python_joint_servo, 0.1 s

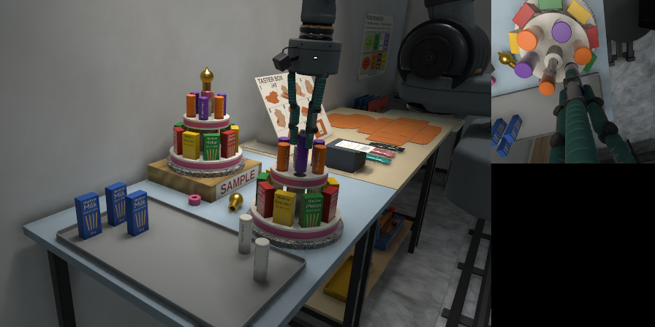R joints -20 31 7 138 -9 40 40, 443 15 224, 2 1 -100, -88 -48 -2, 25. Torso joints 792. Base. Camera 113 723 447, 52 -78 -34, -82 -57 4
arm.servo_j([-0.353, 0.534, 0.127, 2.402, -0.155, 0.693, 0.695])
arm.gripper.move(0.025)
torso.move(0.792)
base.move(0.000, 0.000, 0.000)

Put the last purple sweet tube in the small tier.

arm.servo_j([-0.358, 0.535, 0.144, 2.402, -0.156, 0.677, 0.708])
arm.gripper.move(0.021)
